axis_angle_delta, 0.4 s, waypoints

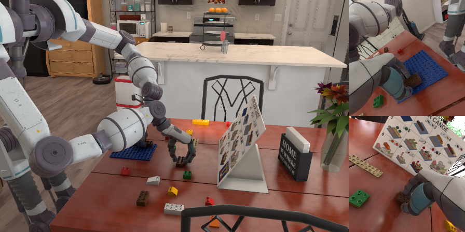R 630 148 803, 0 0 -100, 99 11 0, 28, tips 22 33 154, 34 81 155, 9 81 155. L 411 250 809, 0 0 -100, -9 100 0, 26, tips 21 -34 153, 34 -80 154, 9 -80 154. Base. Camera 905 -962 1452, -25 90 -36, 96 27 1

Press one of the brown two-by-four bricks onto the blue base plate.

right position: 0.0 0.0 -0.1; rotation: -0.26 0.96 -0.01 0.1; gripper: 1.1; thumb: 0.4 3.5 -1.3; index: -0.3 -1.7 -0.6; middle: -0.1 -1.8 -0.7
left position: 0.0 0.0 -0.1; rotation: 0.06 0.14 0.99 0.1; gripper: 1.1; thumb: 0.2 -2.3 -0.7; index: -0.1 1.1 -0.3; middle: 0.0 1.1 -0.4
base: 0.0 0.0 0.0
